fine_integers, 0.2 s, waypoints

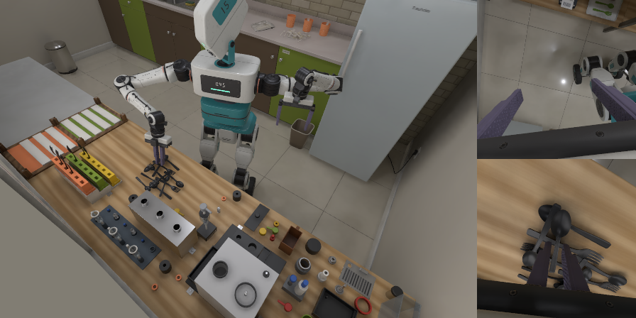R 426 -262 33, 26 -2 -97, 8 100 0, 20. L 199 380 264, 0 0 -100, 0 -100 0, 128. Base. Camera 1148 314 1016, -65 -13 -75, -24 97 4
42565,-26200,3292,1211,28760,-150,1992,19939,37953,26378,31411,29,5,12800,0,0,0

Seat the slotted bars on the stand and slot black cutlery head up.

42510,-26197,2681,1299,28752,-156,0,19939,37957,26376,31410,28,5,12800,31,9,4
